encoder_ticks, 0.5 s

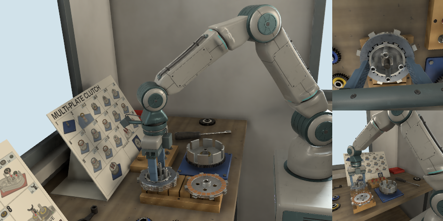R joints -23 26 8 98 -4 57 32, 506 251 900, -1 0 -100, 2 -100 0, 70. Torso joints 413. Base. Camera 230 1056 1402, 27 -90 -35, -96 -26 -6
1786,2348,2143,3160,1998,2692,2412,70,413,0,0,2048

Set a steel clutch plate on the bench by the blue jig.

1822,2339,2193,3125,1975,2739,2196,110,413,0,0,2048
